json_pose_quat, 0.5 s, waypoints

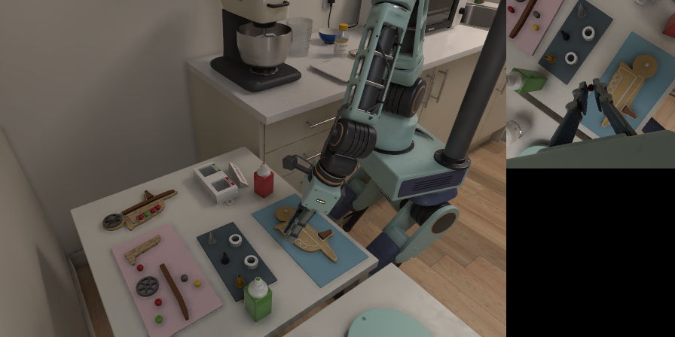R 397 205 89, 33 -13 -94, -41 -91 -1, 14. Base. Camera 631 734 703, -21 -77 -60, -96 27 -1
{"arm": {"position": [0.397, 0.205, 0.089], "rotation": [0.031, 0.962, -0.208, 0.176], "gripper": 0.014}, "base": [0.000, 0.000, 0.000]}

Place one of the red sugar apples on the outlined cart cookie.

{"arm": {"position": [0.355, 0.195, 0.057], "rotation": [0.027, 0.971, -0.163, 0.173], "gripper": 0.010}}
